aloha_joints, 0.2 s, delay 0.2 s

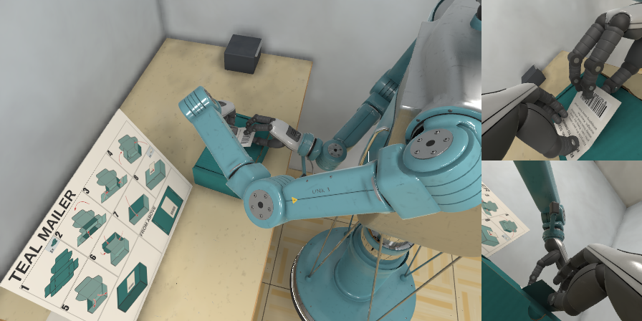R joints 18 11 -73 91 90 70 -79, 444 12 891, 91 5 -42, 42 2 91, 16, tips 14 29 124, 20 59 125, 1 61 125. L joints 51 9 -40 70 63 -78 -52, 518 15 870, 0 -2 -100, -8 100 -2, 35, tips 16 -23 124, 21 -73 126, 4 -72 125. Torso joints 329. Base. Camera 196 632 1630, 25 -56 -79, -91 -41 0
[0.893, 0.149, -0.702, 1.218, 1.101, -1.353, -0.905, 0.36, 0.016, -0.023, 0.124, 0.021, -0.073, 0.126, 0.004, -0.072, 0.125, 0.319, 0.200, -1.277, 1.594, 1.566, 1.221, -1.378, 0.17, 0.014, 0.029, 0.124, 0.020, 0.059, 0.125, 0.001, 0.061, 0.125, 0.329, 0.000, 0.000, 0.000]

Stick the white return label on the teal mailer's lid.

[0.887, 0.159, -0.704, 1.250, 1.096, -1.365, -0.885, 0.38, 0.013, -0.021, 0.124, 0.021, -0.072, 0.126, 0.004, -0.072, 0.125, 0.266, 0.342, -1.294, 1.767, 1.561, 1.251, -1.402, 0.24, 0.015, 0.027, 0.124, 0.021, 0.064, 0.125, 0.003, 0.065, 0.125, 0.329, 0.000, 0.000, 0.000]
